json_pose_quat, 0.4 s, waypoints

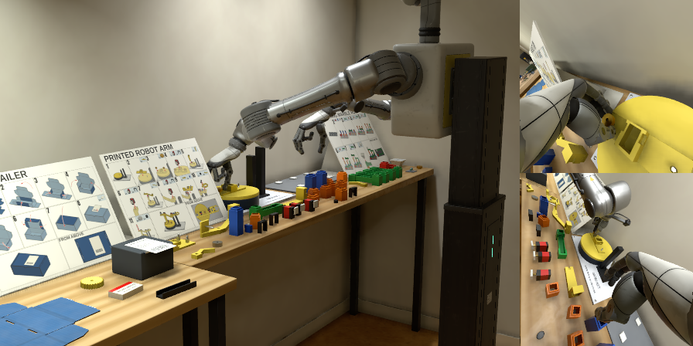R 529 -87 192, 0 0 -100, 74 67 0, 53, tips 13 16 134, 26 85 136, 7 85 136, -11 44 71. L 703 239 88, 1 -2 -100, -52 -86 1, 24, tips 15 -31 133, 26 -71 135, 7 -71 135, -11 -46 60. Base. Camera -758 2057 604, 57 -80 -20, -82 -58 0
{"right": {"position": [0.529, -0.087, 0.192], "rotation": [0.000, 0.407, 0.914, 0.000], "gripper": 0.053, "thumb": [0.013, 0.016, 0.134], "index": [0.026, 0.085, 0.136], "middle": [0.007, 0.085, 0.136], "ring": [-0.011, 0.044, 0.071]}, "left": {"position": [0.703, 0.239, 0.088], "rotation": [0.008, 0.964, -0.267, 0.005], "gripper": 0.024, "thumb": [0.015, -0.031, 0.133], "index": [0.026, -0.071, 0.135], "middle": [0.007, -0.071, 0.135], "ring": [-0.011, -0.046, 0.060]}, "base": [0.000, 0.000, 0.000]}

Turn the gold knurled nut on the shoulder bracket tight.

{"right": {"position": [0.529, -0.087, 0.191], "rotation": [0.000, 0.407, 0.914, 0.001], "index": [0.026, 0.086, 0.136], "middle": [0.006, 0.086, 0.136], "ring": [-0.011, 0.044, 0.070]}, "left": {"position": [0.703, 0.240, 0.088], "rotation": [-0.001, 0.972, -0.236, -0.001], "gripper": 0.004, "thumb": [0.016, -0.045, 0.130], "index": [0.025, -0.064, 0.133], "middle": [0.006, -0.064, 0.133], "ring": [-0.011, -0.044, 0.067]}}
